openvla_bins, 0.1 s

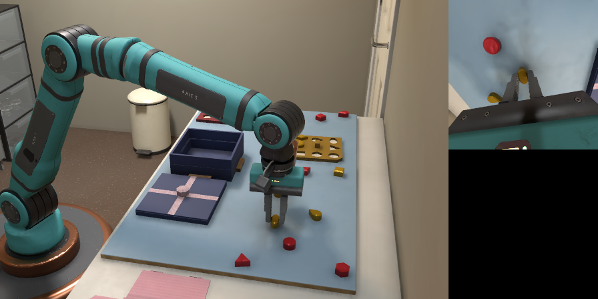R 113 148 1135, 1 88 47, -98 -9 19, 19. Base. Camera 695, -1 -89 -46

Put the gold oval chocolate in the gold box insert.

132 118 131 128 128 128 40 128 128 128
